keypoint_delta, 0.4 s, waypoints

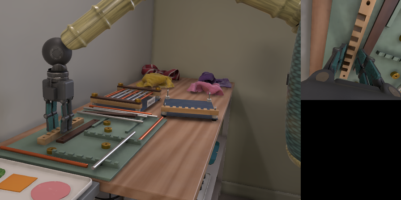R -275 326 916, 0 100 0, 96 0 -29, 37. Base. Camera 366, 1 24 97, 100 -5 0

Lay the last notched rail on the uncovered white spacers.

R500502499500500500500501500 B500500500
